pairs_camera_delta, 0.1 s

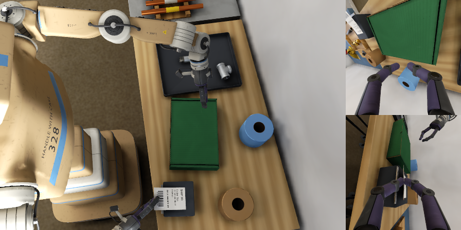R -61 294 1040, 67 -56 48, 36 -32 -87, 0, tips 0 -5 145, 0 6 146. L 118 -47 1097, 18 79 58, 15 -60 78, 16, tips 0 16 146, 0 -16 147. Base. Camera 1181, 1 -34 -94

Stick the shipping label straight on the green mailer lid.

R: position x=+3 y=-19 z=-32 rotation rx=+0.1 ry=-1.8 rz=+1.2 thumb thumb_x=+0 thumb_y=+14 thumb_z=-7 index index_x=+0 index_y=-22 index_z=-12 | L: position x=+0 y=+0 z=+0 grip=-1 index index_x=+0 index_y=-1 index_z=+0 | base forward=+0 left=+0 turn_left=+0.0
